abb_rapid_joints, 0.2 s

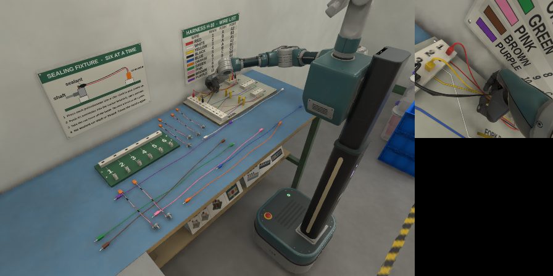R joints 74 11 -85 67 38 -72 61, 685 32 833, 0 -14 -99, 100 0 0, 5, tips 18 33 106, 18 61 108, 7 44 75, -10 40 69, -21 39 59. Torso joints 658. Base. Camera -260 967 1608, 55 -52 -65, -69 -73 -1
MoveAbsJ [73.5,10.8,-85.4,66.9,38.3,-71.7,60.9], vmax, fine, tool0;
g_MoveTo 4.8;
Set_thumb [17.7,32.5,106.2];
Set_index [18.1,60.8,107.8];
Set_middle [6.6,43.8,74.5];
Set_ring [-9.6,39.9,69.1];
Set_little [-21.3,39.1,59.4];
Set_torso [657.8];
Set_base [0.0,0.0,0.0];

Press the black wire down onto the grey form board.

MoveAbsJ [75.6,12.0,-83.8,69.6,40.3,-74.2,60.2], vmax, fine, tool0;
Set_thumb [17.9,32.7,106.4];
Set_index [18.2,61.0,107.8];
Set_middle [6.6,44.0,74.1];
Set_ring [-9.6,40.2,68.9];
Set_little [-21.5,39.2,59.0];
Set_base [0.1,-0.1,0.0];
